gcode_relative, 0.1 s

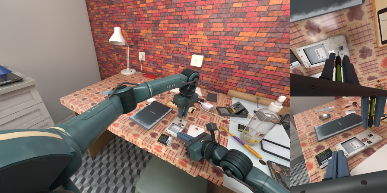R 487 133 46, 37 86 -34, 92 -40 0, 1. L 611 172 59, 1 -1 -100, 84 -54 1, 18. Base. Head 35 30. Camera 103 51 454, 71 49 -51, 57 -82 0

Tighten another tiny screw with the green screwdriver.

T1 G91 G1 X0.0 Y0.0 Z0.0 A0.0 B0.0 C0.0 S0.0
T2 G91 G1 X0.0 Y0.0 Z0.0 A-0.1 B0.0 C12.1 S17.8
